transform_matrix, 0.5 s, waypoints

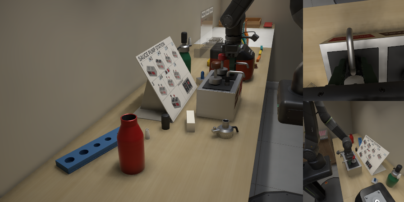R 363 -124 155, -4 0 -100, 4 100 0, 29. Base. Camera 244 1118 540, 35 -85 -40, -93 -37 -4
matrix: -0.998 0.042 -0.041 0.363 0.042 0.999 0.001 -0.124 0.041 -0.001 -0.999 0.155; gripper: 0.029
base: 0.000 0.000 0.000

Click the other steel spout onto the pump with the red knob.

matrix: -0.998 0.042 -0.040 0.361 0.042 0.999 0.001 -0.124 0.040 -0.001 -0.999 0.214; gripper: 0.066
